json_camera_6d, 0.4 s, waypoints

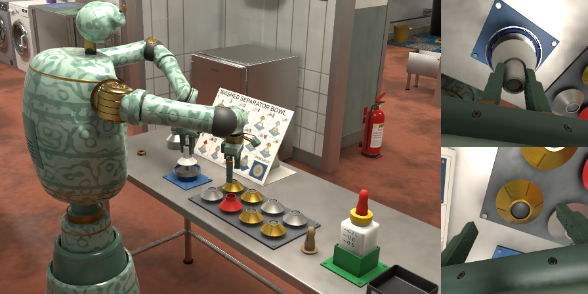R 47 91 1903, -1 92 38, -25 37 -90, 110. L -124 11 1980, -1 93 37, 86 19 -48, 27. Base. Camera 873, 1 -93 -38
{"right": {"position": [0.047, 0.091, 1.903], "rotation": [0.968, 0.109, -0.227, -0.251, 0.368, -0.895], "gripper": 0.110}, "left": {"position": [-0.124, 0.011, 1.980], "rotation": [0.514, -0.314, 0.798, 0.858, 0.194, -0.476], "gripper": 0.027}, "base": [0.000, 0.000, 0.000]}

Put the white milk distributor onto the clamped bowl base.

{"right": {"position": [0.047, 0.092, 1.903], "rotation": [0.968, 0.109, -0.227, -0.251, 0.367, -0.895], "gripper": 0.110}, "left": {"position": [-0.125, 0.040, 1.992], "rotation": [0.515, -0.313, 0.798, 0.857, 0.195, -0.477], "gripper": 0.050}, "base": [0.000, 0.000, -0.001]}
